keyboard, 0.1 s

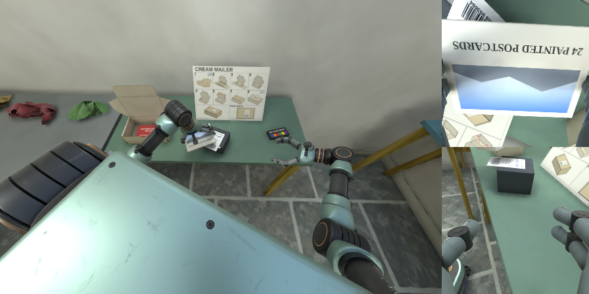R 261 589 346, -87 34 36, 34 -12 93, 79, tips 0 -48 146, 12 48 146, -12 48 147. L -111 592 427, 15 95 27, -94 22 -26, 126, tips 0 80 142, 12 -78 144, -12 -78 144. Base. Head 28 58. Camera 713, 0 85 53, 100 0 0

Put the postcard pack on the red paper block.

B -2 26 1.8
